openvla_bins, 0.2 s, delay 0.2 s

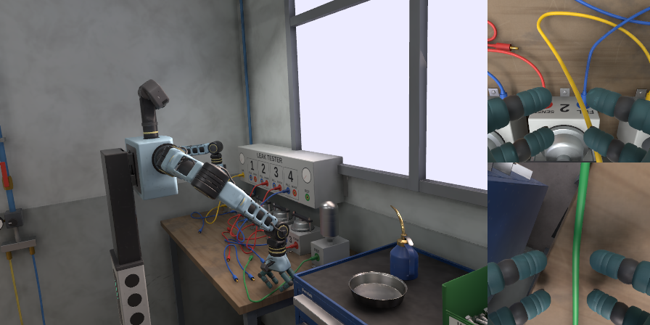R 123 447 1309, 5 99 15, -78 -5 62, 29, tips 19 -23 109, 19 23 109, -19 22 109, -19 -23 109. L -135 137 2027, 7 98 17, -44 -12 89, 24, tips 19 20 109, 19 -20 109, -19 -19 109, -19 20 110. Base. Camera 674, -7 -98 -17

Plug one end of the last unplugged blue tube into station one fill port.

128 128 128 128 128 128 66 128 128 128 128 128 128 128 128 128 128 128 128 128 128 128 128 128 128 54 128 128 128 128 128 128 128 128 128 128 128 128 128 128 128
